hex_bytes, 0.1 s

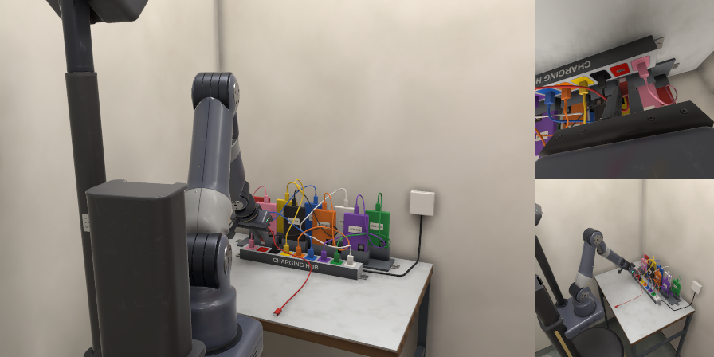R -26 507 1431, 28 75 60, -90 -1 44, 15. Base. Camera 590, 0 22 97, 100 1 0

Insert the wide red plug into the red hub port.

80B7FB812800800800EE0800800800
